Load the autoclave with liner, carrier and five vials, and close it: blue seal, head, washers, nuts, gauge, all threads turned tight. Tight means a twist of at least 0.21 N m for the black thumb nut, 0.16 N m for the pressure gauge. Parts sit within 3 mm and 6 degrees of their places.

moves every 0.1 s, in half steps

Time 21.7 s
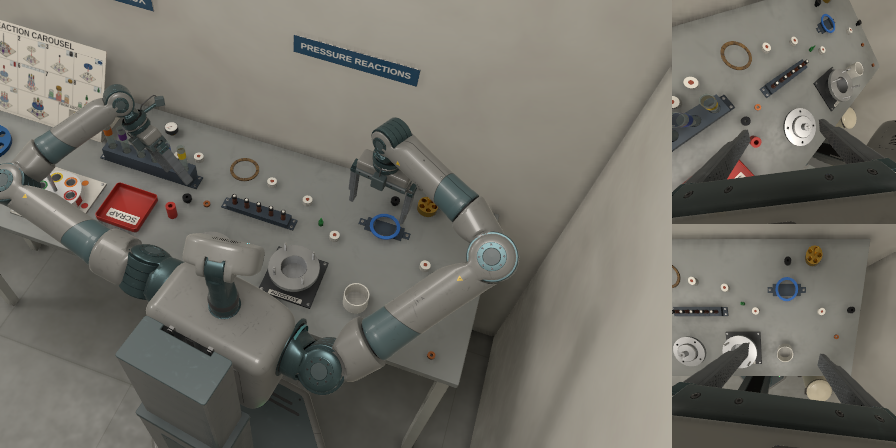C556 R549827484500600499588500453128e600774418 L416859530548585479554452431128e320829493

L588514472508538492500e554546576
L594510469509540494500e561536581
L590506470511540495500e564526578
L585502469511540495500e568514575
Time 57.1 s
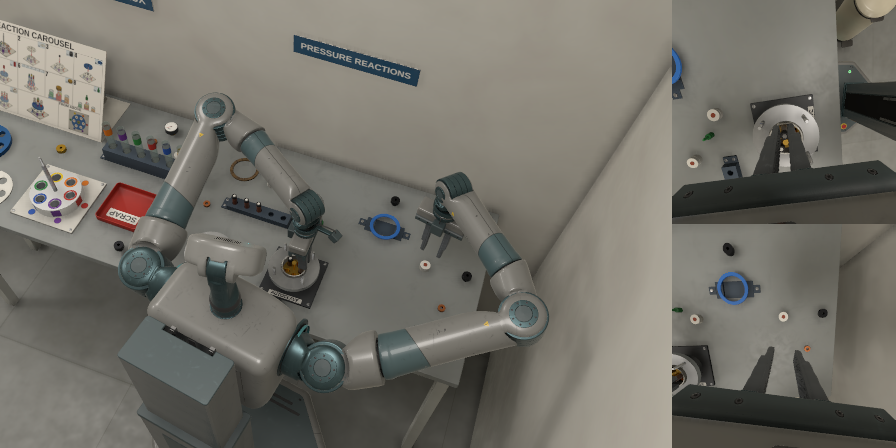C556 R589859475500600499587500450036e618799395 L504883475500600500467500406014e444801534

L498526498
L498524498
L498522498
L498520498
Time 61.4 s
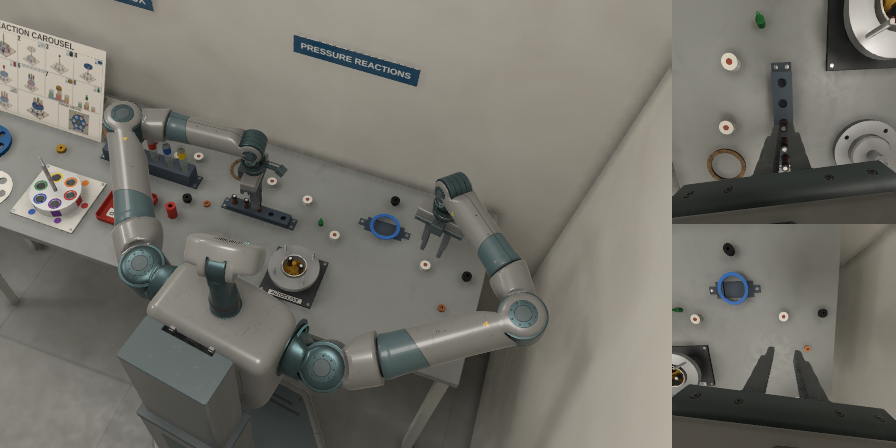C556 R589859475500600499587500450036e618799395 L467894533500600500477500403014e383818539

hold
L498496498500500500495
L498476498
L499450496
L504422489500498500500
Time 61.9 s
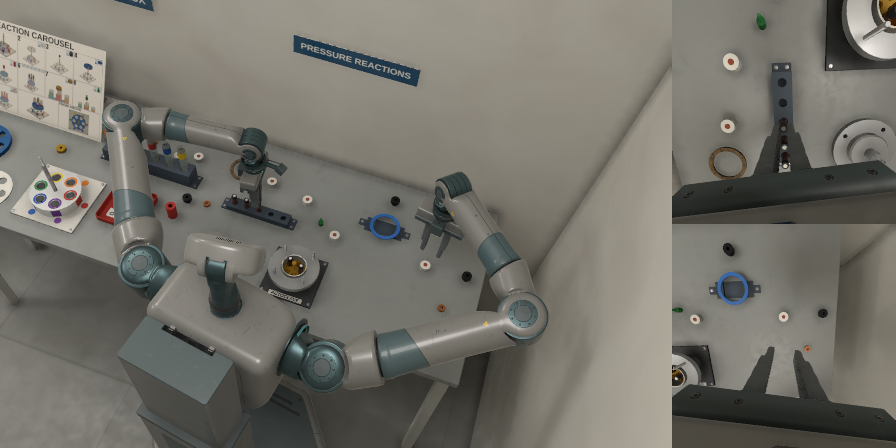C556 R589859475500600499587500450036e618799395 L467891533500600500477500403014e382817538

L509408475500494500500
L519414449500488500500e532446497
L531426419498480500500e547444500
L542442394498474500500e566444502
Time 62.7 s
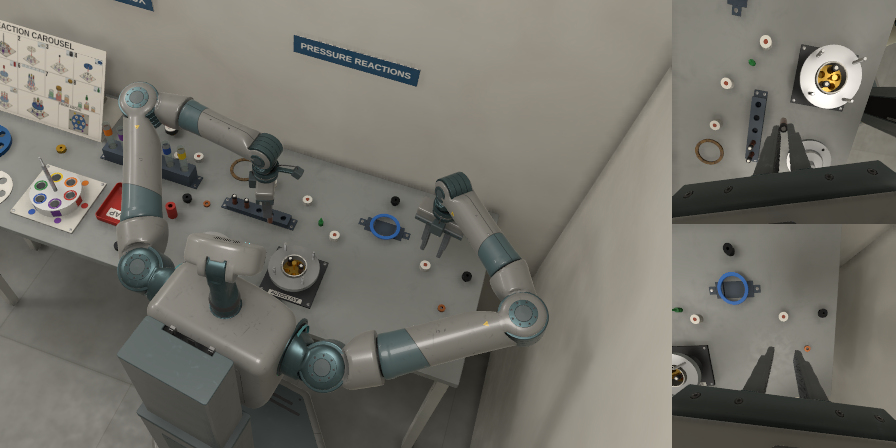C556 R589859475500600499587500450036e618798395 L478869506500600501501501400014e400797537

L551474370498466500500
L549498377498468500500
L544518386498470498500e614466477
L536530404498476498500
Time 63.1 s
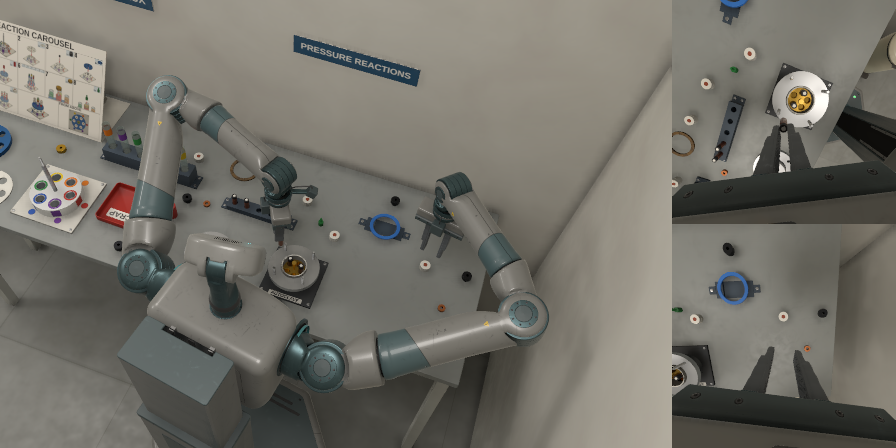C556 R589859475500600499587500450036e618798395 L487867485499600501520501402014e420788534

L527532426498482498500
L515522456498488498500
L505512478
hold
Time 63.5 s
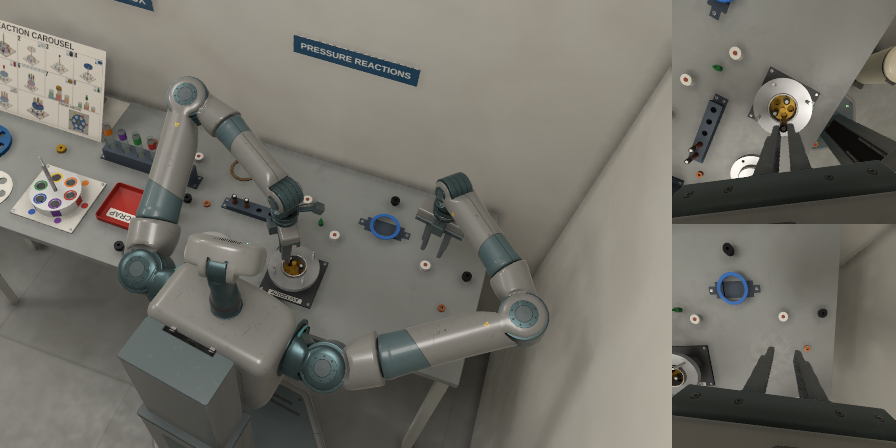C556 R589859475500600499587500450036e618799395 L491871476500600500529500404014e430787532

L498500498
hold
hold
L498502500
L498508502
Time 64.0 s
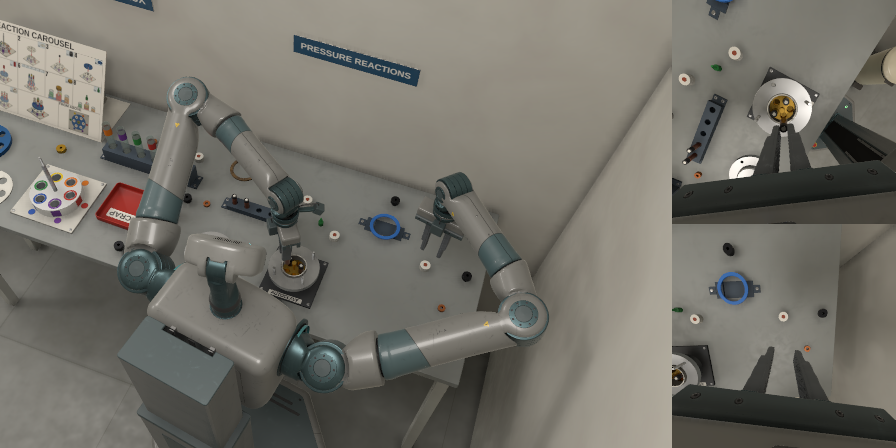C556 R589859475500600499587500450036e618799395 L491872476500600500529500404014e430787532

L498524502
L498542500
L498554498
L498558498
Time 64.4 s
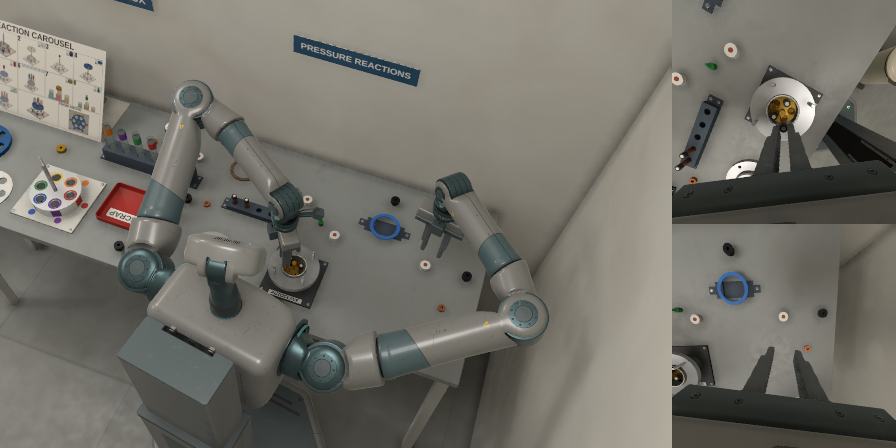C556 R589859475500600499587500450036e618799395 L491879476500600500529500404014e432791533

L498546498
L498534498
L498526498
L498524498
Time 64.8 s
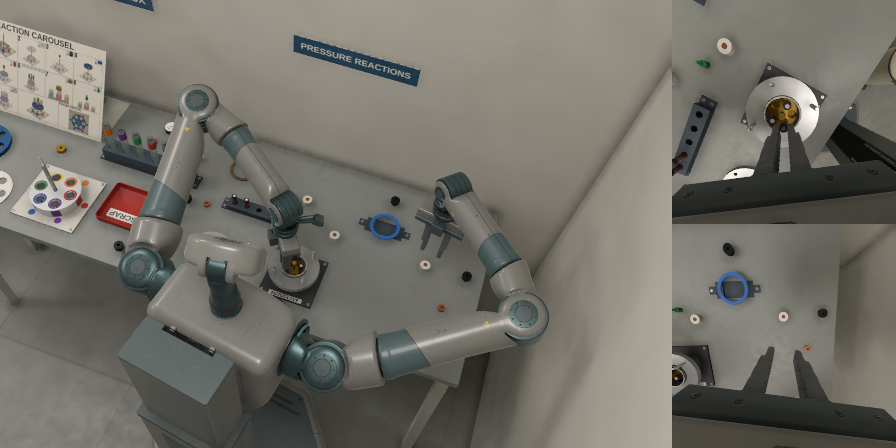C556 R589859475500600499587500450036e618799395 L491885476500600500529500404014e434796535

L498524500
L498520500
hold
hold
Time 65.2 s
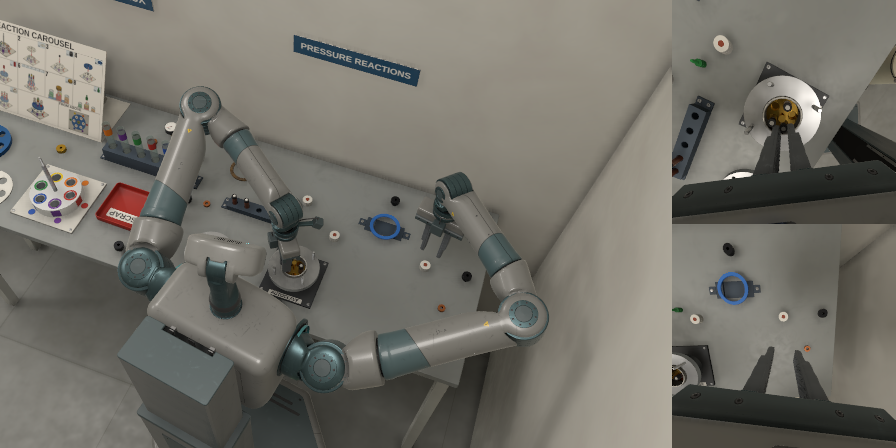C556 R589859475500600499587500450036e618799395 L491888476500600500529500404014e435798535

hold
hold
L498502498500500500510
L498496498500500500506
L496474501
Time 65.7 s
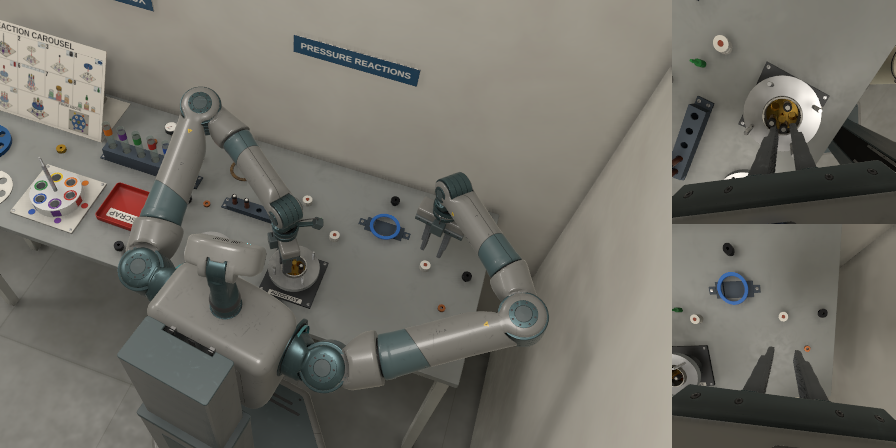C556 R589859475500600499587500450036e618799395 L491888476500600500529500404020e435798535

L493448506500500500505
L488434521500498500500
L478438538500496500500
L464458567500490500500e408486508
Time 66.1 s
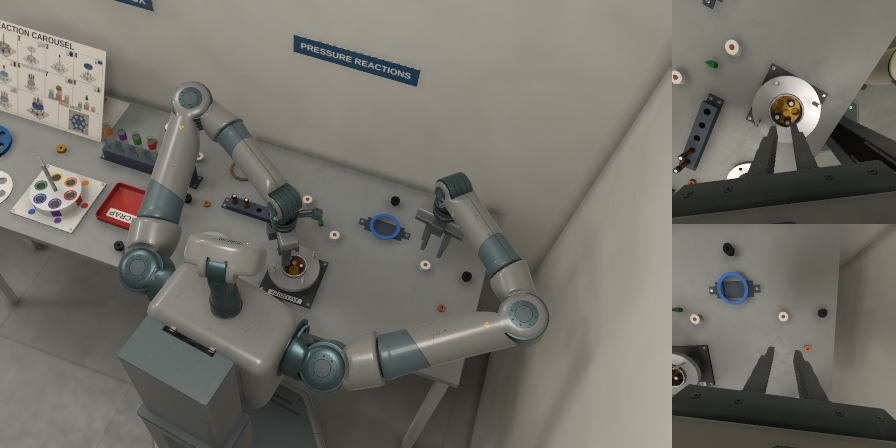C556 R589859475500600499587500450036e618799395 L490879479500600500529500404025e429793535

L450482591500488500500
L441504611500484500500
L436518621500484500500
L435524625502484500500
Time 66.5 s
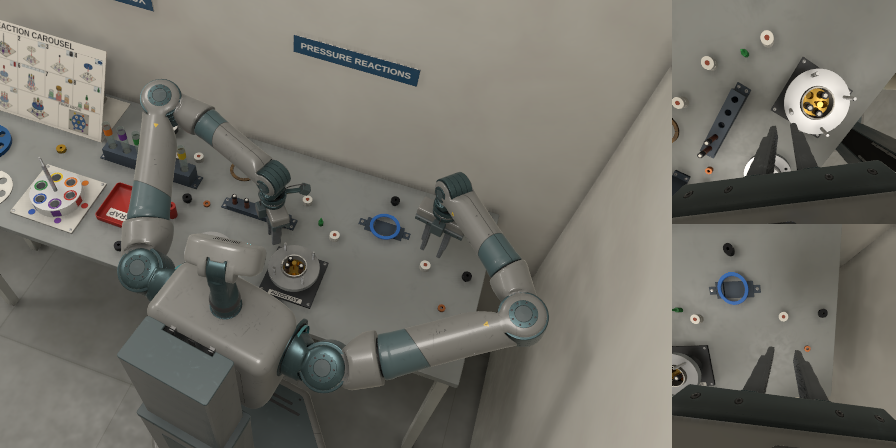C556 R589859475500600499587500450036e618799395 L481878496500600499537499407025e409796538

L436526627502484500500
L433526625502484500500e390542496
L433526625502484502500e400538491
L437524621502484502500e412532489
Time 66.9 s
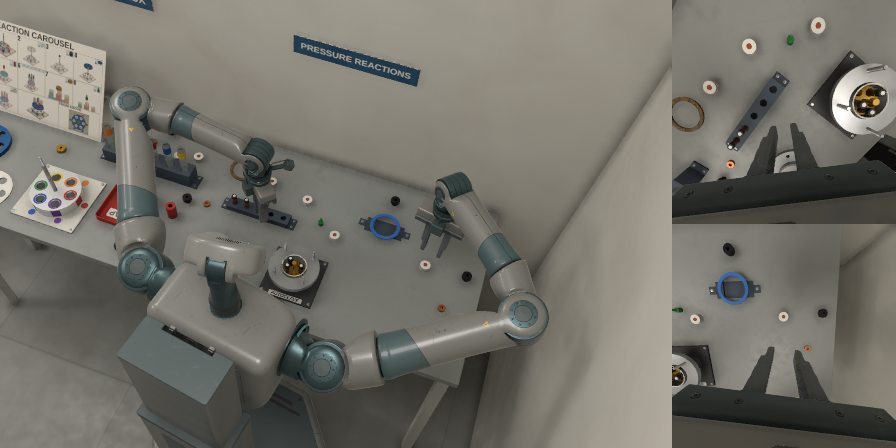C556 R589859475500600499587500450036e618799395 L471883517500600499546499411025e389804537

L443522613502484500500
L451518595502486500500
L461514574502490500500
L475508546
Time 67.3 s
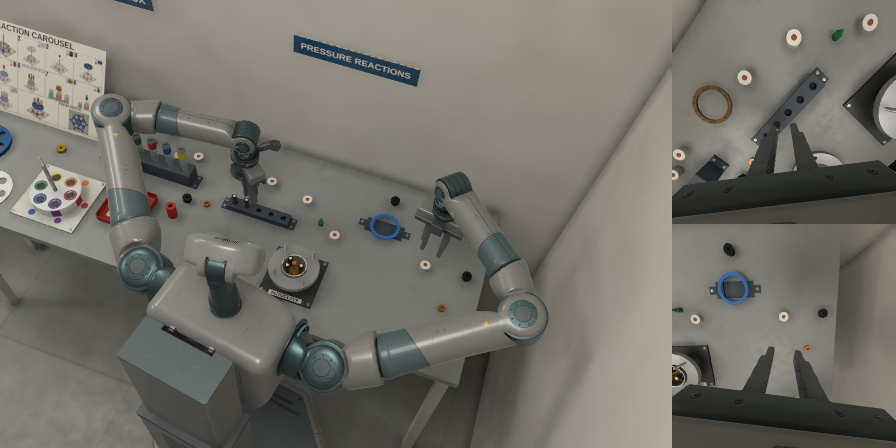C556 R589859475500600499587500450036e618799395 L463886533500600499552499415025e377809536

hold
hold
hold
hold
hold
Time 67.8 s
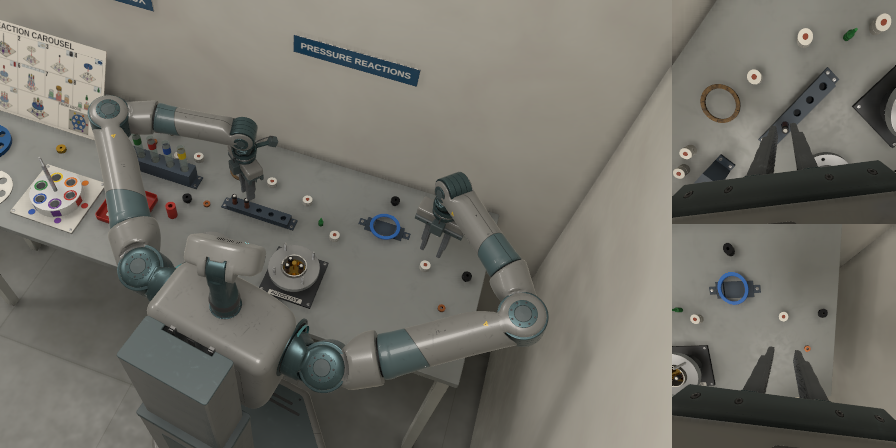C556 R589859475500600499587500450036e618799395 L461887537500600500553500415025e376809535

hold
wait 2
L501514496
L501528494
L501536494
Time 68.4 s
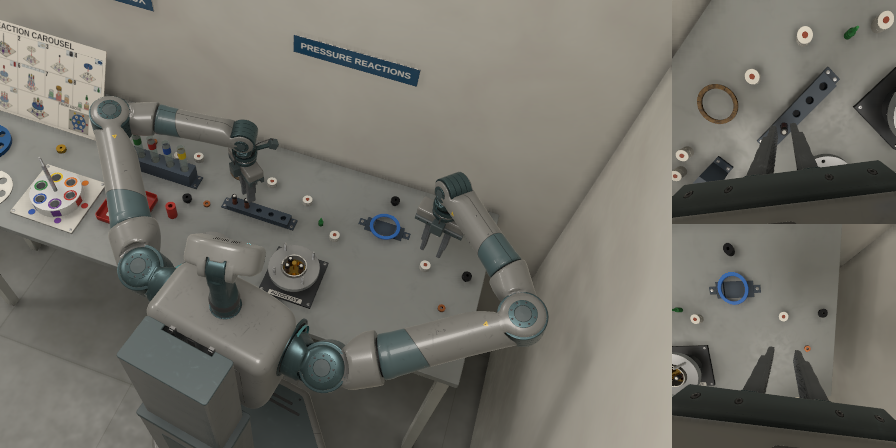C556 R589859475500600499587500450036e618799395 L461890537500600500553500415025e376810536

L500534498
L500524498
L500514498500500500484
hold
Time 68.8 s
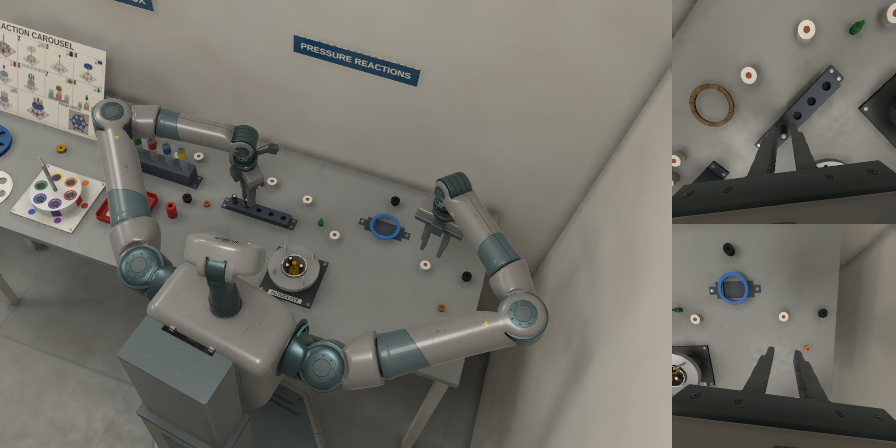C556 R589859475500600499587500450036e618799395 L461894537500600500553500415014e377813536

L498502500
L498500500
L498496500
L498476498500500500494
L500452498e503472495
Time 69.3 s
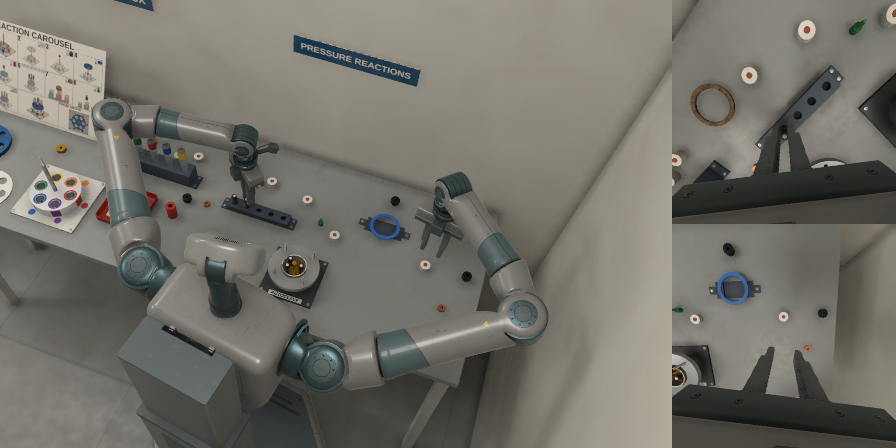C556 R589859475500600499587500450036e618799395 L461892537500600500553500415014e377813536

L504424491500498500500e505456493
L510410481500496500500
L525414464500492500500
L541426444500490500500
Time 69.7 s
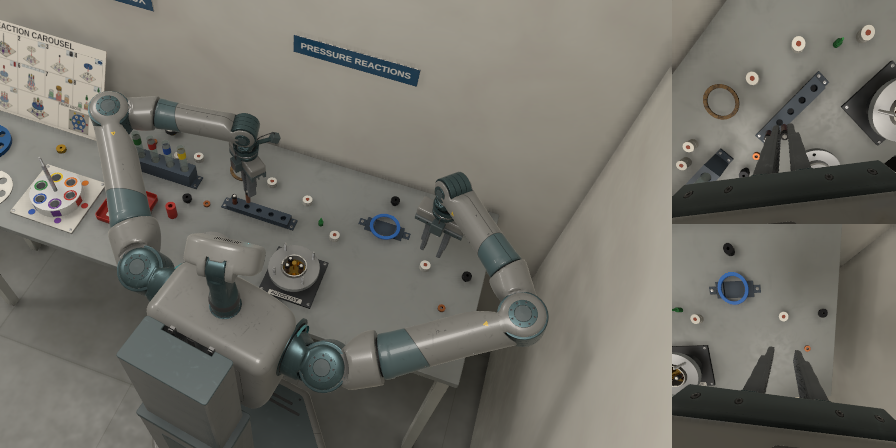C556 R589859475500600499587500450036e618798395 L463879533500600500556500417014e378805535

L558442422500486502500
L570454407500484500500e585448506
L578460397500482500500
L577464395498480498500
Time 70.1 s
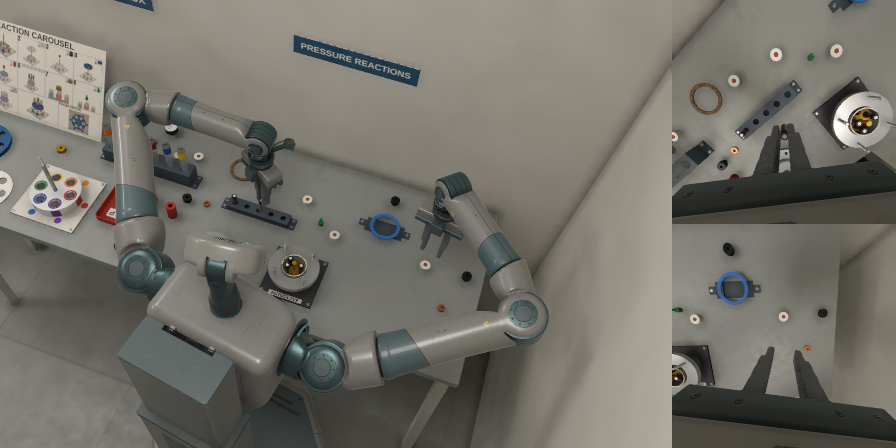C556 R589859475500600499587500450036e618799395 L475871518500600501563501423014e390796536

L577464393498480500500
L577468393498480498500
L579474393500482498500e617452484
L579486393500482498500e618454478
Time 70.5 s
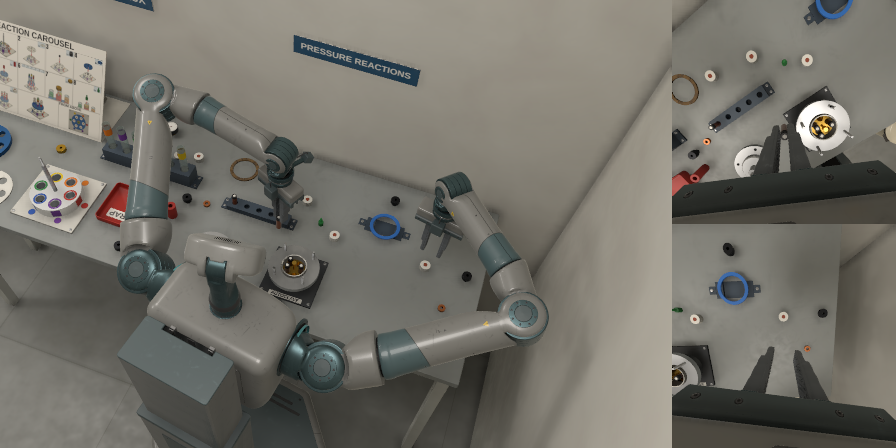C556 R589859475500600499587500450036e618799395 L489866501500600501572501430014e409788534

L574506398498482498500e618468478
L566522410498484500500
L552532427498486500500
L539532444500490498500
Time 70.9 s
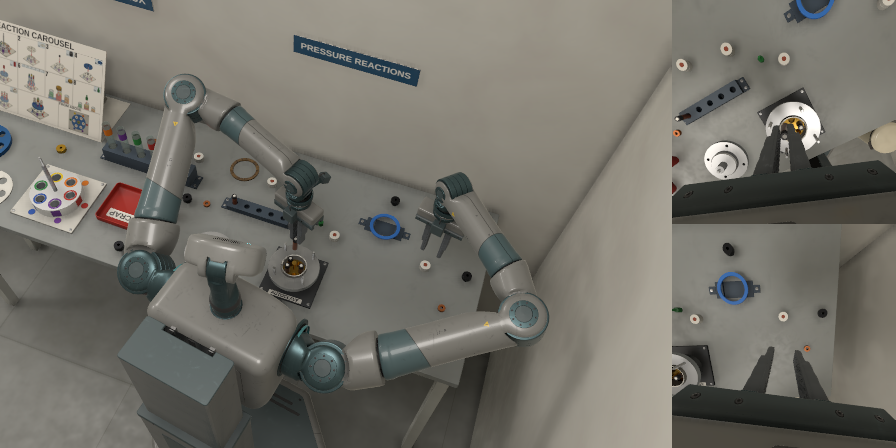C556 R589859475500600499587500450036e618799395 L500869486499600500578501437014e429783530

L521522467
L508510482
hold
hold
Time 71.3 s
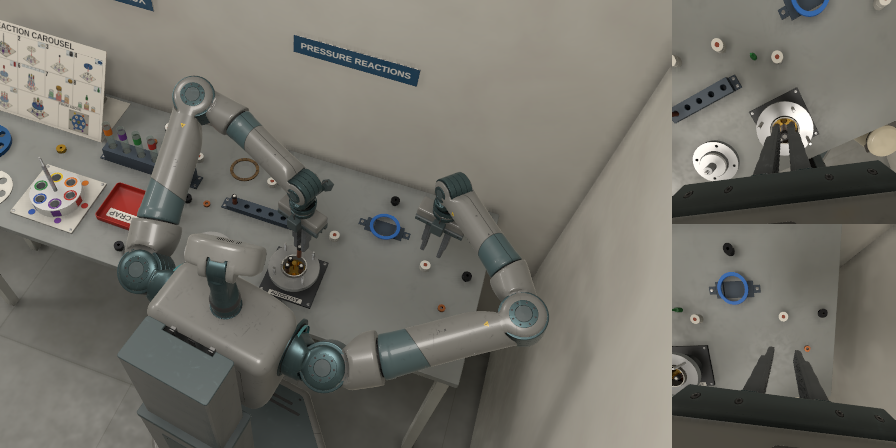C556 R589859475500600499587500450036e618798395 L502872483500600500579500439014e434783529

hold
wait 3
L496498501
hold
hold
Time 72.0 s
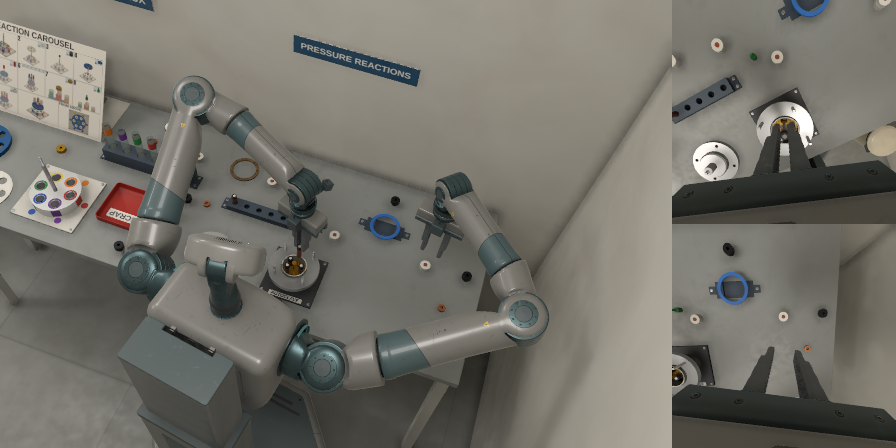C556 R589859475500600499587500450036e618799395 L502872483500600500579500439014e434783530

hold
L496502501
L496510501
L496526501
L498542498
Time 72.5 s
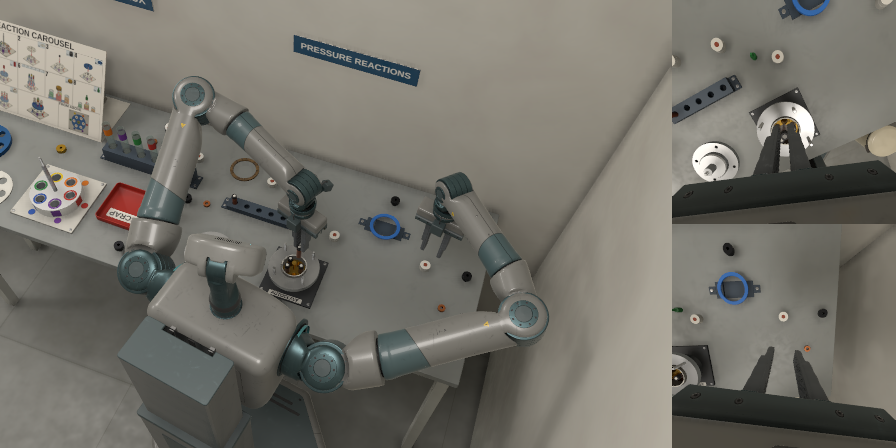C556 R589859475500600499587500450036e618799395 L502873483500600500579500439014e434784530

L498554498
L498556498
L498546498
L498534498
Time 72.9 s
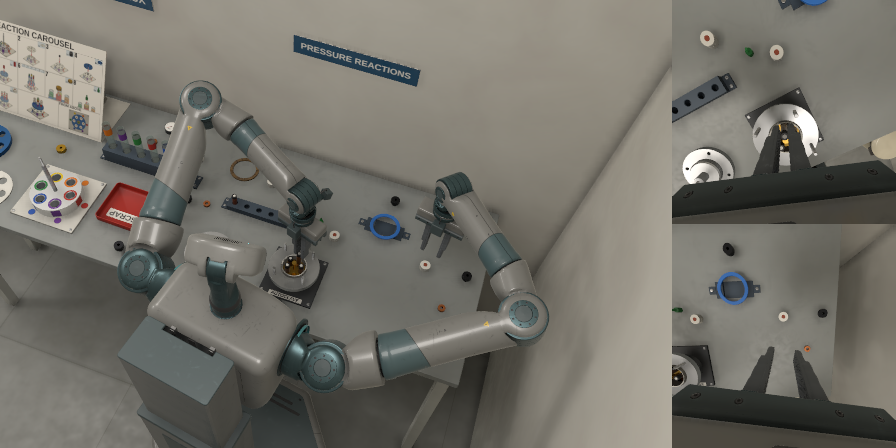C556 R589859475500600499587500450036e618799395 L502882483500600500579500439014e437790532

L498526498
L496524499
L498522500e507512503
L498518500
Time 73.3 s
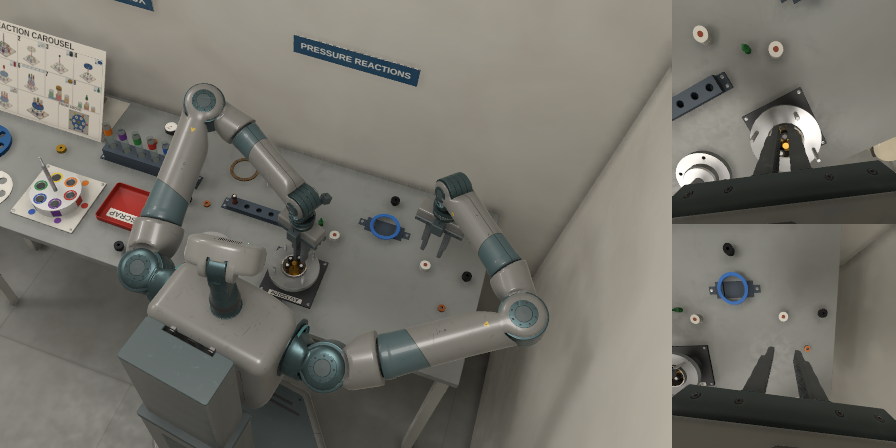C556 R589859475500600499587500450036e618799395 L502887483500600500579500438014e438792533

L498512498
hold
hold
hold
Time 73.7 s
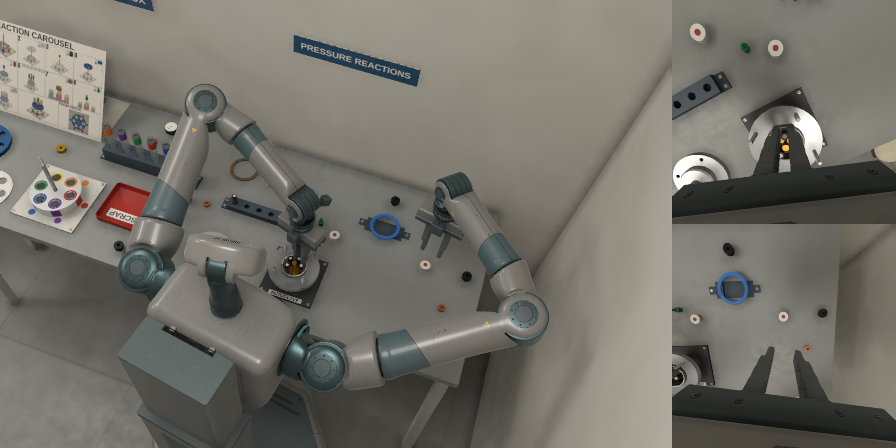C556 R589859475500600499587500450036e618799395 L502888483500600500579500439014e439793532

L498500500500498500510
L498496500500498500506
L496474501
L493448504
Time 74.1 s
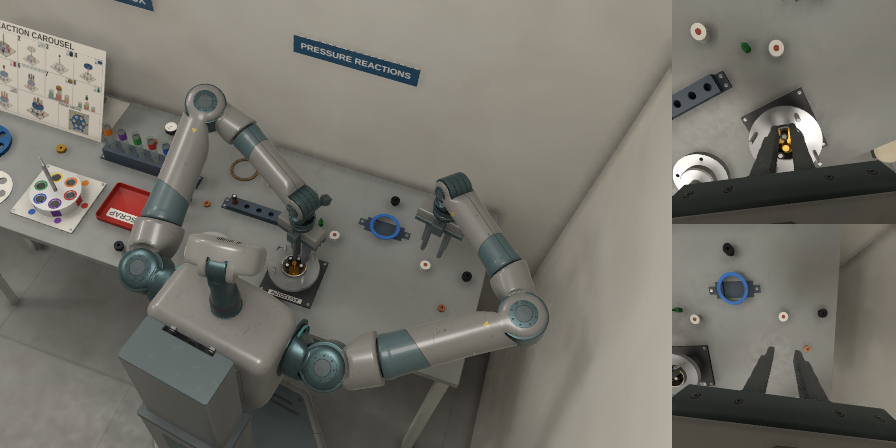C556 R589859475500600499587500450036e618799395 L502888483500600500579500439020e438792532

L484424512500496500504
L473418524500492500500
L453434545500484500500
L436458563500478500500e398486510
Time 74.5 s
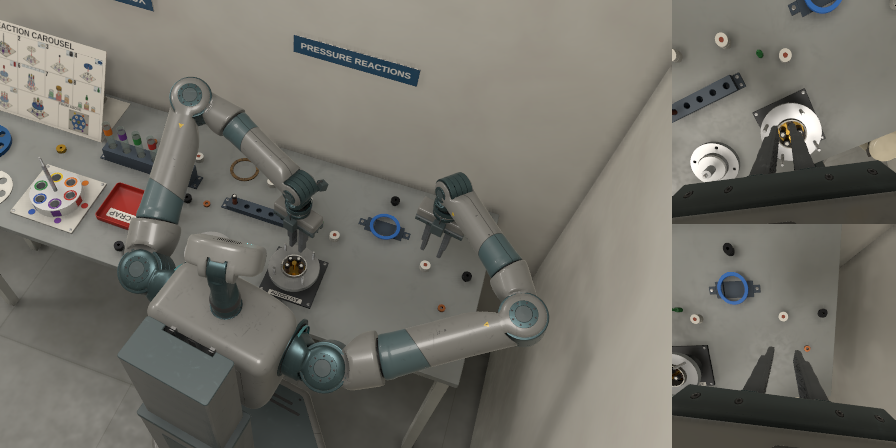C556 R589859475500600499587500450036e618799395 L498875487500600500582500443020e429786532

L420488581500474500500e383506516
L410510592500470500500e375522517
L405524597500468500500e370536516
L403530597500466502500e372542512
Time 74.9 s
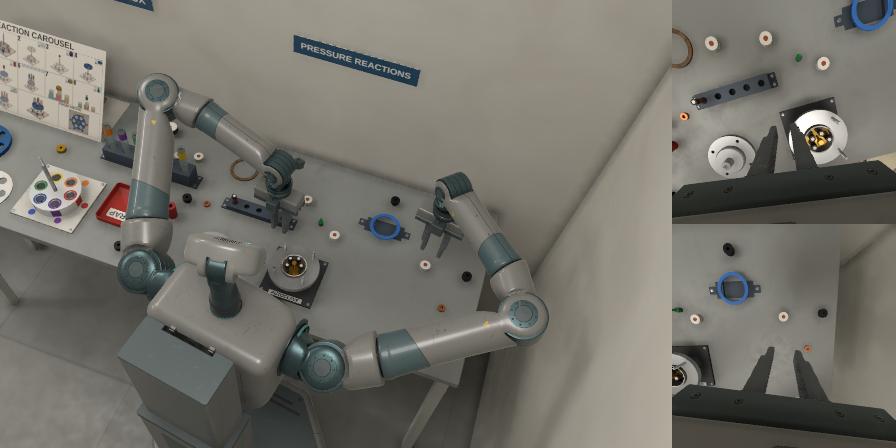C556 R589859475500600499587500450036e618799395 L484875502501600500590499457024e408788535

L403532597500468502500e374546505
L403532597500468502500e374542497
L403532597500468500500
L403530597502466500500
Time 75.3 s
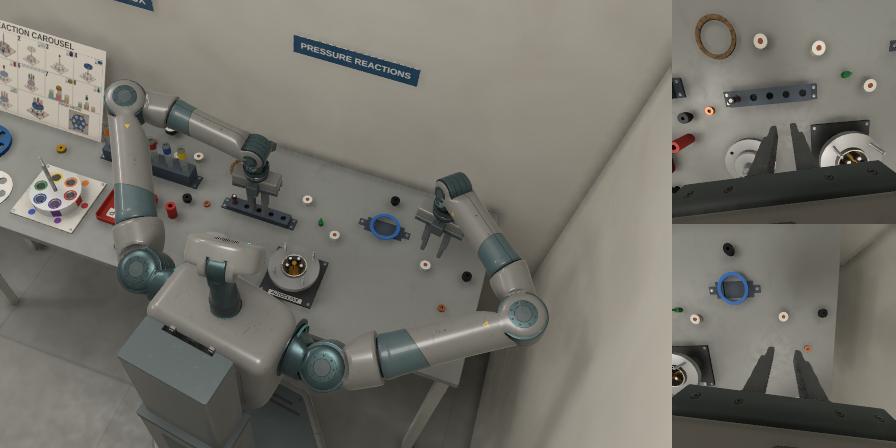C556 R589859475500600499587500450036e618799395 L468881518500600499597499475024e386795534

L406528594502468502500
L413526589502470502500
L428522573500476502500
L443518556500480502500e452522486
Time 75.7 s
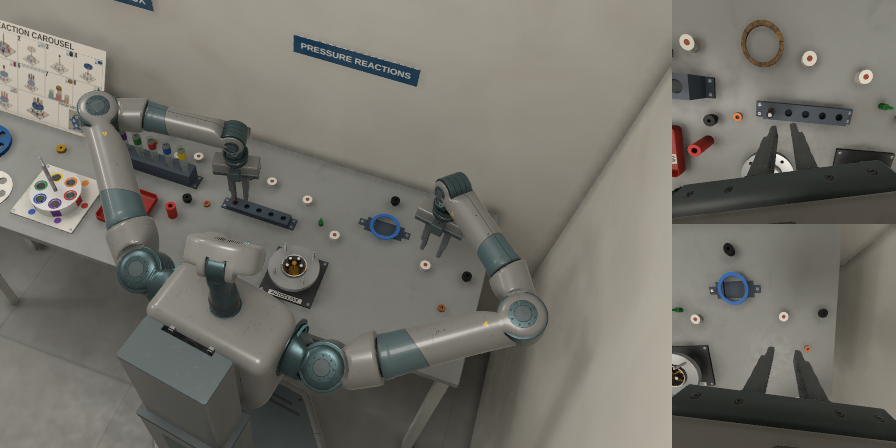C556 R589859475500600499587500450036e618799395 L454886534500600499600500492024e370803531

L465510534e474510492
L483504516502494500500
hold
hold
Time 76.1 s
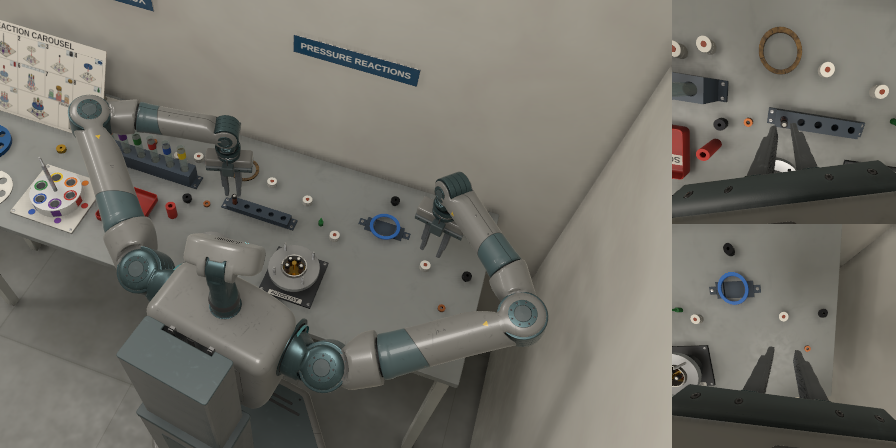C556 R589859475500600499587500450036e618799395 L449887538500600500600500497024e366804530

hold
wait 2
L502498498
hold
hold
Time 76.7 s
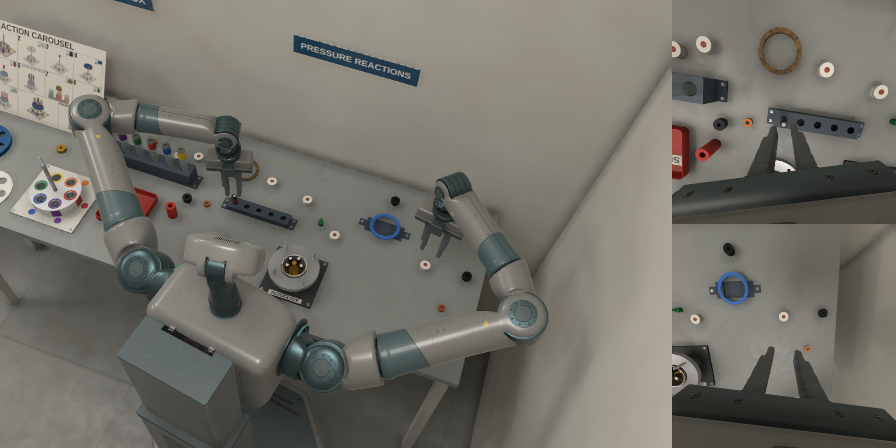C556 R589859475500600499587500450036e618799395 L450887538500600500600500497024e366804530

hold
L500498498
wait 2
L499512496
L499526494
L499536494
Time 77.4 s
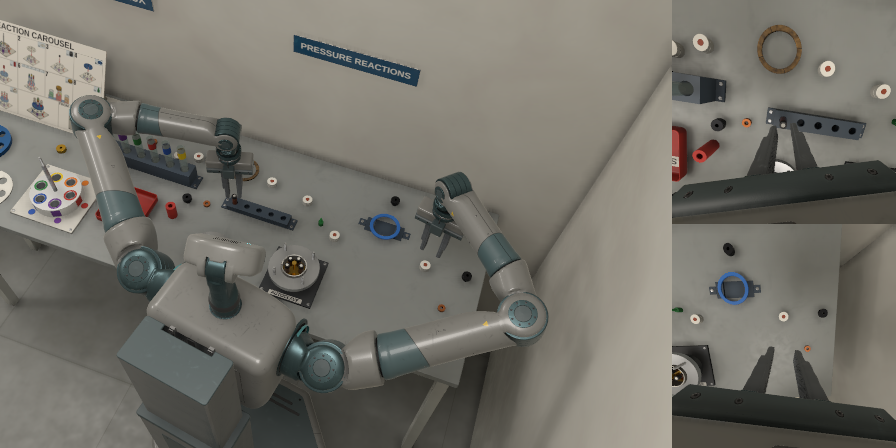C556 R589859475500600499587500450036e618799395 L450890538500600500600500497024e366805530

L499534496
L500522498
L500512498500500500485
L500506498
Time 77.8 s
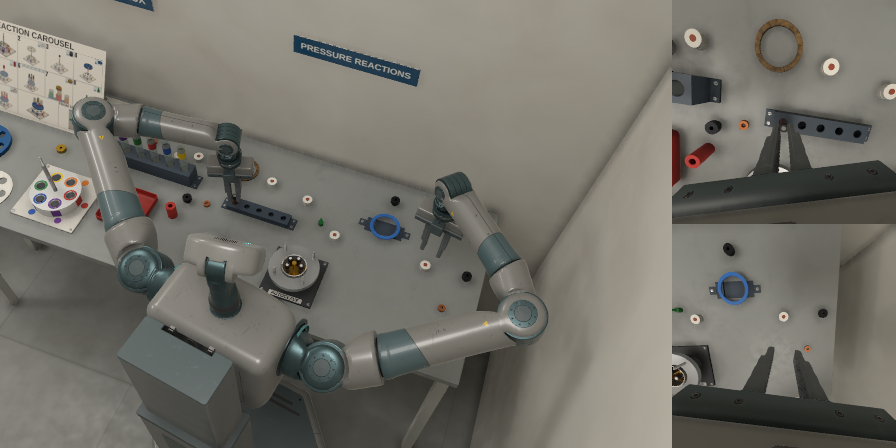C556 R589859475500600499587500450036e618799395 L450893538500600500600500497014e367807531

hold
hold
L498498498500500500495
L497478497
L499452496
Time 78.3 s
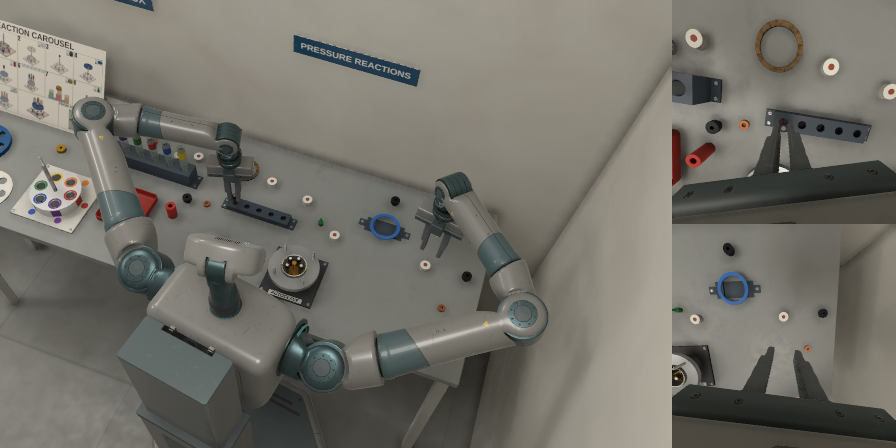C556 R589859475500600499587500450036e618799395 L450892538500600500600500497014e367807531

L504420491e506460490
L515404482e514448491
L531408464
L551424446
